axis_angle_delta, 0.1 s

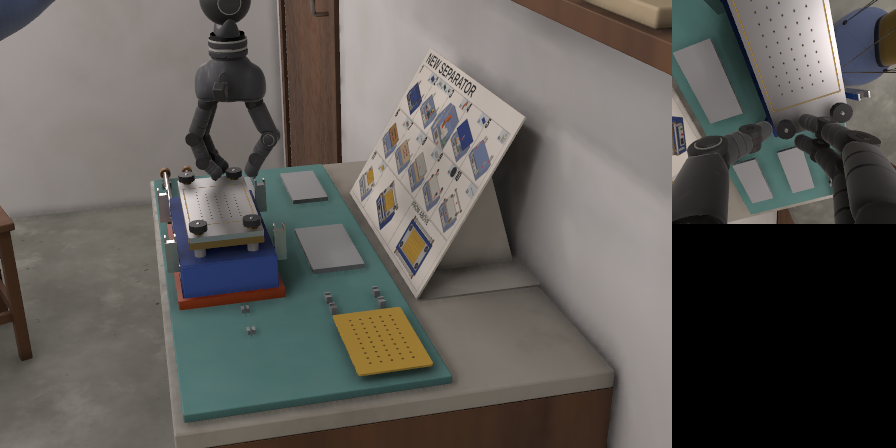R 655 121 134, -1 0 -100, -95 33 1, 31, tips 0 -27 177, 15 28 178, -15 26 178. Base. Camera 577 -1287 650, 15 90 -41, 98 -18 -2

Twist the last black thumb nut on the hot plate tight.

position: 0.0 0.0 0.9; gripper: 3.0; thumb: 0.0 0.0 0.0; index: 0.0 -0.3 0.0; middle: 0.0 0.0 0.0
base: 0.0 0.0 0.0
